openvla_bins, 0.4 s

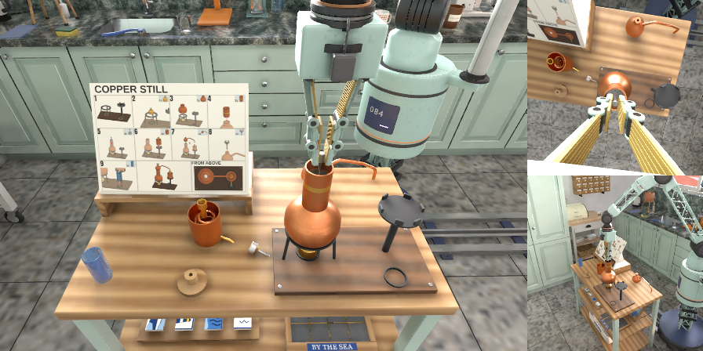R 112 -46 618, 0 76 65, 100 -1 1, 12. Base. Camera 702, 0 -76 -65

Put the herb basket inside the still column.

128 133 132 129 128 128 40 128 128 128
